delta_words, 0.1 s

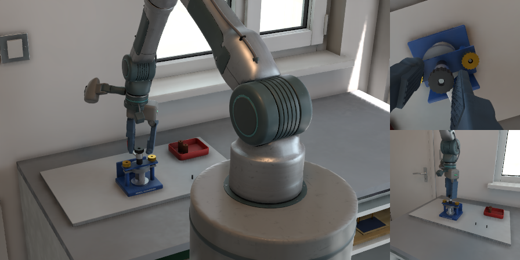R -165 837 1647, -8 100 1, -99 -8 9, 37. Base. Camera 977, 1 43 90, 100 -1 0

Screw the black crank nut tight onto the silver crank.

R right 1 near 8 ccw 30 B500500500
